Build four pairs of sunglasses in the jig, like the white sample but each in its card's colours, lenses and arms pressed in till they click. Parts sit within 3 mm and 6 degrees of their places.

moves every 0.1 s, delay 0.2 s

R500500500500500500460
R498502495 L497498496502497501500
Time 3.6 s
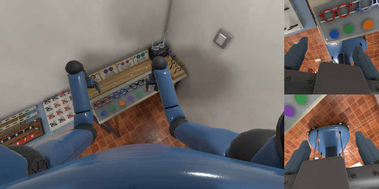C562 R519675361500600500600500506094e540640288 L417675356500600500600500506094e435640281

R496505486 L493495490505492502500
R492509474 L487492480508489502500
R488513464 L482488471509488503500
R487516458 L479485465508488503500
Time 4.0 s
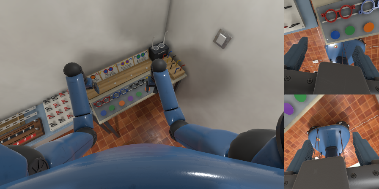C562 R518677357500600500600500506075e540641285 L415674352498600505599501513094e435641278

R487516458 L477484462507488503500
R489514465 L476485462507488503500
R492511476 L476485463508488503500
R496506487 L476486465508488503500
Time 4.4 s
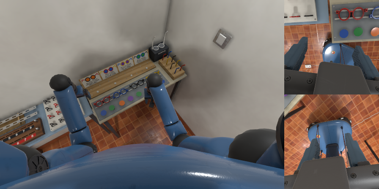C562 R512684339500600500600500506054e544646269 L404666336491598518594502534094e437646260

R499502495 L478487467507488503500
R499500499 L482489473507488503500
L486491480507488503500
L492495489506491503500
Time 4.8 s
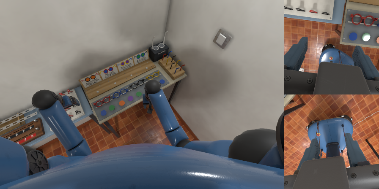C562 R510686335500600500600500506054e545646265 L394660321483595527586501551094e442647248

L497498496
hold
hold
hold
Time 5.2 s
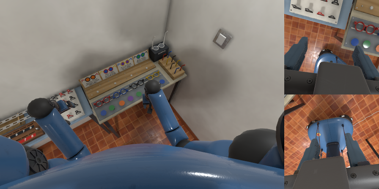C562 R510686335500600500600500506054e544646265 L392659318478593531582500558094e445647245

hold
hold
B503500504
B509499511
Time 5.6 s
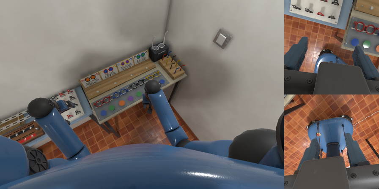C562 R510686335500600500600500506054e545646265 L392659318478593531582500558094e445647245

B515498519
R500501503 B520497526
B525497532
B530496537
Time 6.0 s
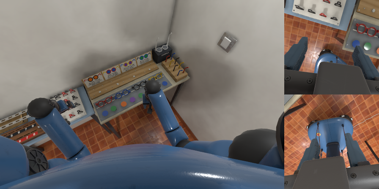C561 R510685335500600500600500506054e545646265 L392659319478592531582500558094e445647246

B533496541
B535496544
B536496547
B537496548
